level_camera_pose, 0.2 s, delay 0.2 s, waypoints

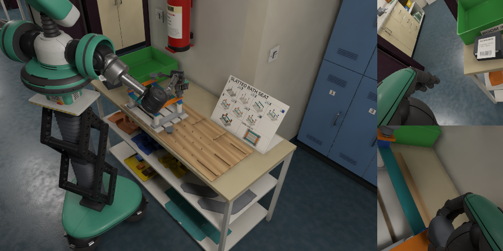R -41 1045 1524, -1 100 0, 22 1 98, 28, tips 14 25 123, 24 68 124, 6 67 124, -10 42 57, -22 41 52. L -822 888 1699, 0 100 0, -34 0 -94, 96, tips 15 12 123, 21 -106 124, 4 -106 125, -13 -107 122, -28 -104 102. Base. Camera 1220, 1 65 76, 100 -2 0
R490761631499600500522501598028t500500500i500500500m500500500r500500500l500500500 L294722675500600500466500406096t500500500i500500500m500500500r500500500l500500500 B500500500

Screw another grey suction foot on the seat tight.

R490761632500600500588500548013t502517496i498492498m500496498r500502499 L294722675500600500465500406096
